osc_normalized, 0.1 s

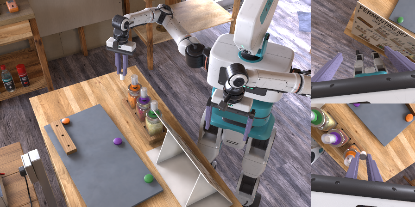R 163 -566 253, 9 -1 -100, 7 -100 1, 21. L 440 18 375, 0 0 -100, 0 -100 0, 128. Base. Camera 1362 165 1374, -66 -30 -69, -41 91 -1

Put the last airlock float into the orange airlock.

[-0.068, 0.075, 0.015, -0.002, 0.001, 0.029, 0.99, 0.000, 0.000, 0.000, 0.000, 0.000, 0.000, -1.00, 0.000, 0.000, 0.000]
